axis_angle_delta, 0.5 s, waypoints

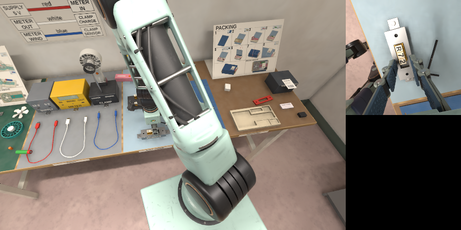R 384 54 52, 1 0 -100, 98 -18 1, 30. Base. Camera -13 110 755, 52 -19 -83, -35 -94 0

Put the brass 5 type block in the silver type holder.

position: 6.7 1.6 2.2; rotation: -0.46 0.32 0.83 0.1
base: 0.0 0.0 0.0
